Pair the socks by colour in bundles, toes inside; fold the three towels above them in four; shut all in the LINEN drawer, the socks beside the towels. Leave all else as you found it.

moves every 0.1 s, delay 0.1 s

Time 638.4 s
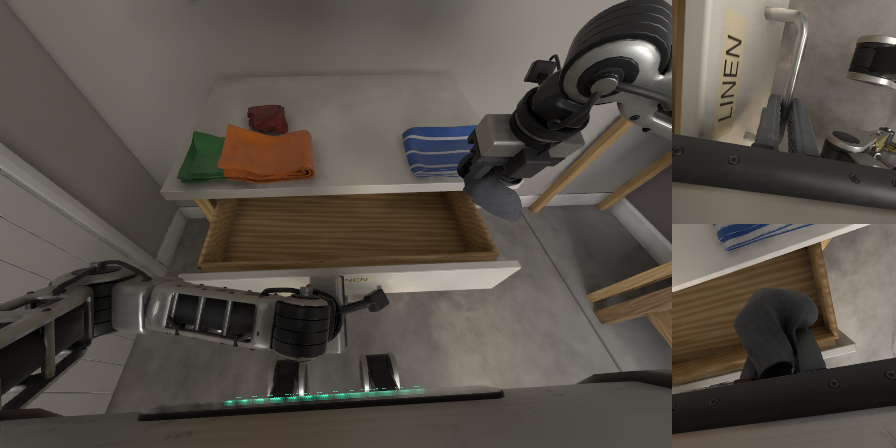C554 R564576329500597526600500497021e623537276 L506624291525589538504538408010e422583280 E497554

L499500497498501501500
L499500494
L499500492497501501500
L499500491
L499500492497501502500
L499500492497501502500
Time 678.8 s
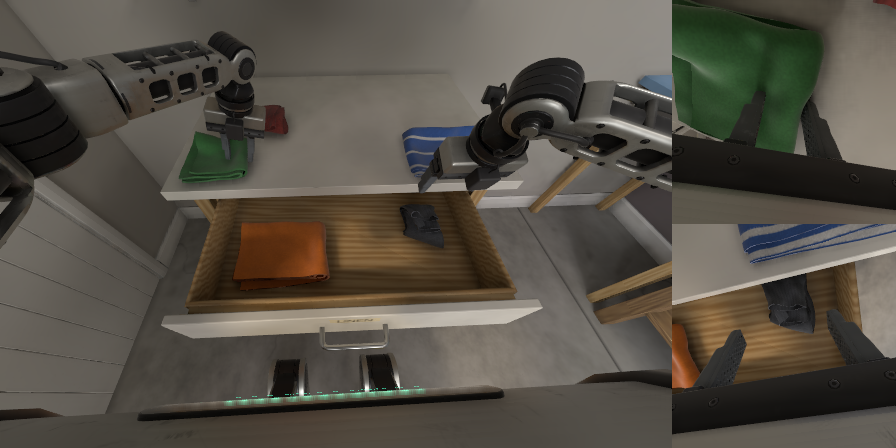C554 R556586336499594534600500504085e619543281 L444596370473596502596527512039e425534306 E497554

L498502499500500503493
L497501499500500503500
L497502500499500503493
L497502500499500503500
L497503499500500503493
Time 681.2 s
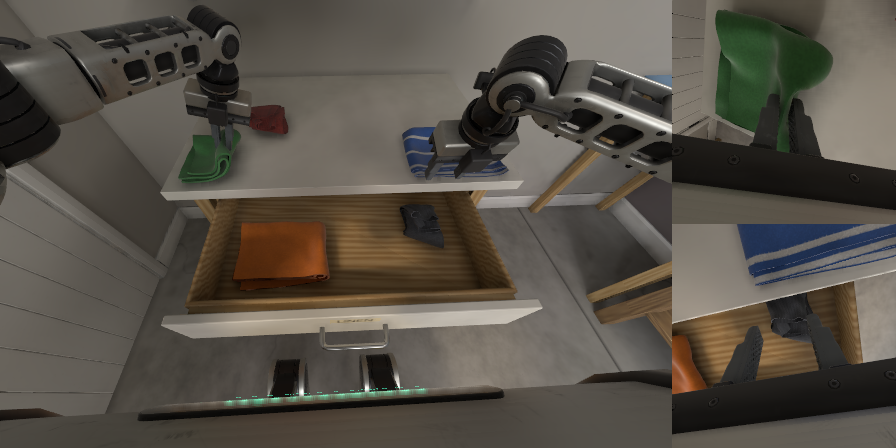C554 R556584344501595531600498504047e615543287 L438587370470596502595529512010e420530305 E497554

R499499516498501498500 L495481499500504495495
R498499515498501498500 L496481499500504495495
R498499515499500498500 L496481499500504494500e489488493
R498499516499500498500 L496481498500505494500e490489495
R499499516498501498500 L495481498500505494500
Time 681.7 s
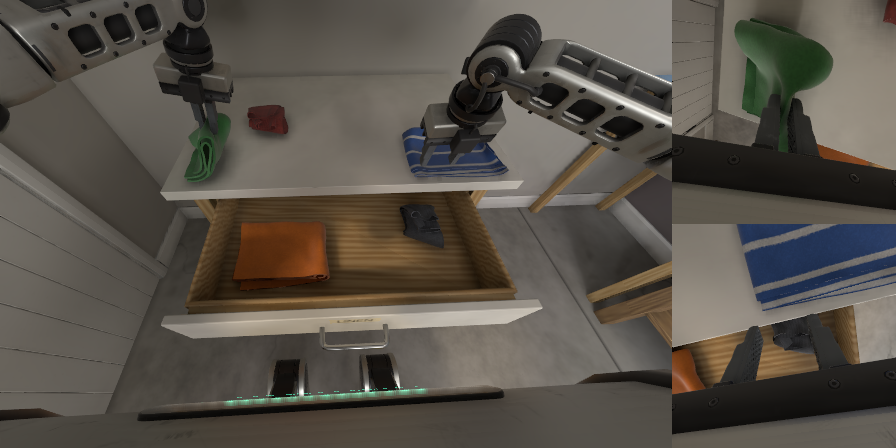C554 R555583352505596528600494503047e608543294 L435576369480598503598520507010e414524302 E497554

R498499516498501498500 L496481499500504494500
R498499515499500498500 L495481499500504495500
R498499515499500498500 L495481498501504495500
R499499515 L497483498500505495500
R498500511499501499500 L504488496499510496500
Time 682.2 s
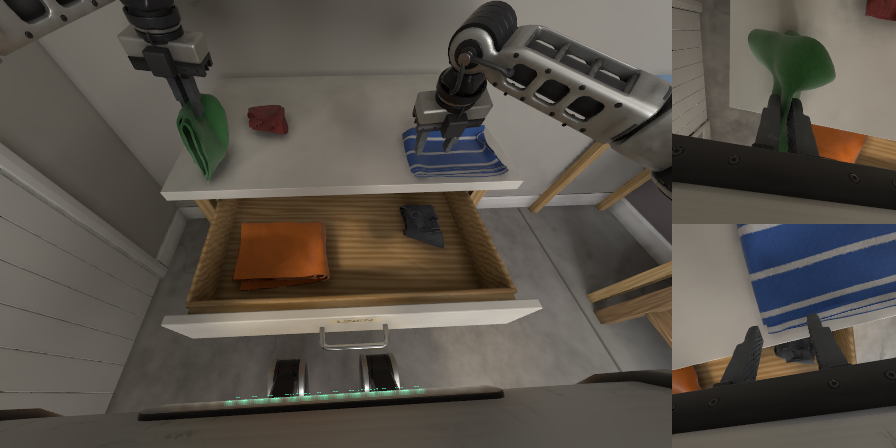C554 R554582361508596525600491502047e602542300 L432566368491599506600509499010e409521299 E497554

R499501507 L511495493499514498500
R499501505500500499500 L514499492499515500500
R499501505500500499500 L515499492499515500500
R499501505 L515499492499515499500
R499501505499500499500 L514499492498515499500
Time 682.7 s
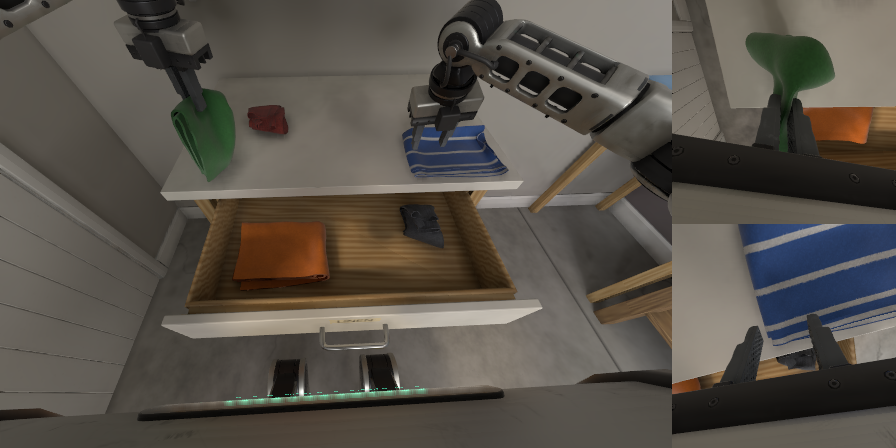C554 R553583366510597524599489501047e598541302 L438562365495600505597506475009e408520298 E497554

R499501505 L514499492498516500500
R498501505 L515499492499516500500e500497499
R499501505500500499500 L514498492499515499500
R499501505 L513498492499515499500
R499501506 L514499492499516499500
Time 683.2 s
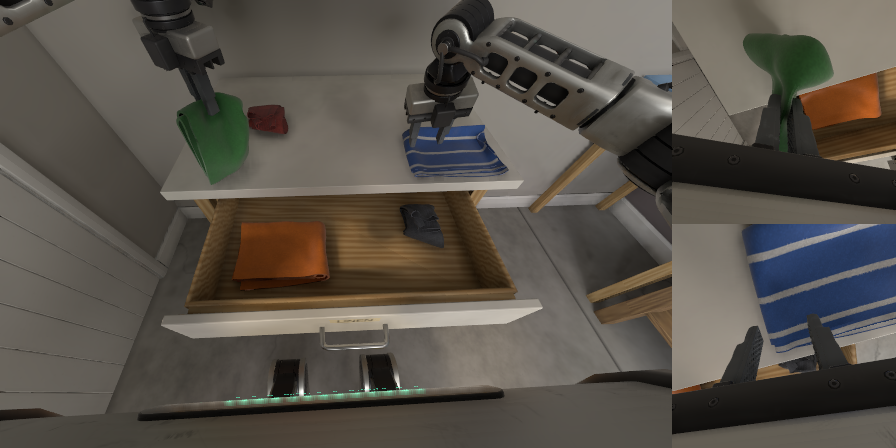C554 R552583368512597522599488501047e595541304 L445561360498600504586504448009e408520298 E497554

R499502506500500499500 L514499492498516500500
R499502505 L514499492498515500500
R499501505499501499500 L515499491499515499500
R499501505 L515499491499516499500
R499501505 L514498492499516500500
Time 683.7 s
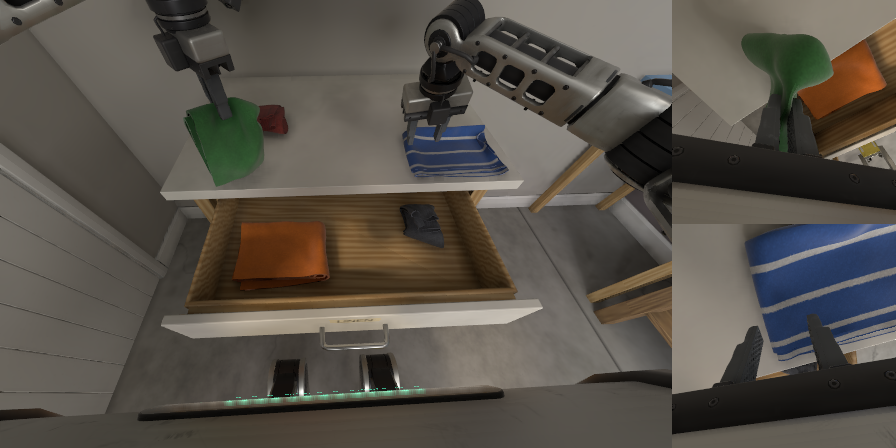C554 R552584371513597522599486501047e592541306 L453561356500600502567502426009e409520299 E497554

R499501505 L514498492499515500500
R499501504500500499500 L514499492499515499500
R499501503 L516501491499515500500e505496502
L518501491499515500500e506498503
L519501491500516500500e507500504
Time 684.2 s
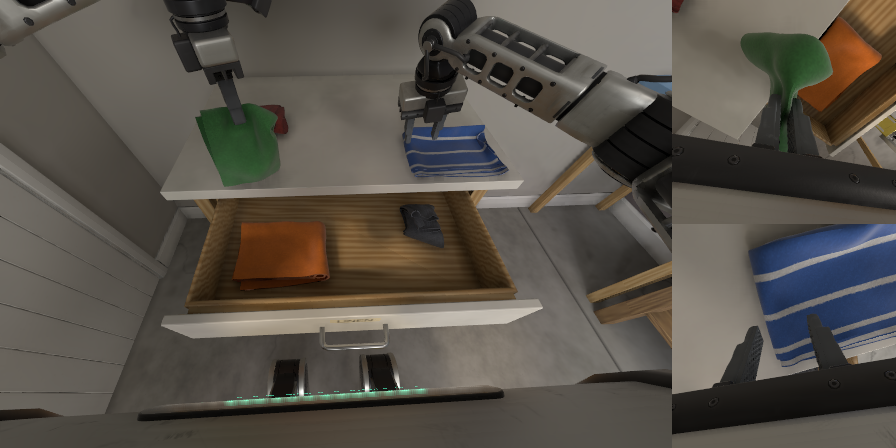C554 R551584374515597521599485501047e589540307 L461560351500600500543500410009e412519300 E497554

L519502491500516500500
L519502491500515500500
L518501492500514500500
L511501495500509500500
hold
